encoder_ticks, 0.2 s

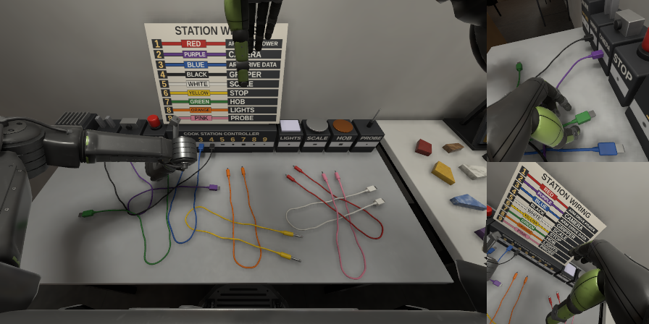R joints 118 16 -72 98 -97 106 -100, 427 1 1265, 0 0 -100, 100 0 0, 96, tips 15 -12 123, 21 106 124, 4 106 125, -13 107 122, -28 104 102. L joints 86 35 -116 100 -126 97 3, 505 273 865, 43 6 -90, 19 -98 2, 16, tips 15 -25 124, 15 -69 126, 6 -44 74, -10 -40 66, -22 -39 59. Torso joints 445. Base. Head 0 51. Camera 99 1 1408, 62 0 -78, 0 -100 0
3389,2229,1229,3162,946,3259,906,96,15,-12,123,21,106,124,4,106,125,-13,107,122,-28,104,102,3024,2447,729,3182,611,3148,2078,16,15,-25,124,15,-69,126,6,-44,74,-10,-40,66,-22,-39,59,445,0,0,2048,2049,2633

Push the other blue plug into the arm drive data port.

3389,2229,1229,3162,946,3259,906,96,15,-12,123,21,106,124,4,106,125,-13,107,122,-28,104,102,3023,2444,730,3176,612,3146,2076,16,15,-25,124,15,-69,126,6,-44,74,-10,-40,65,-21,-39,60,445,0,0,2048,2049,2633
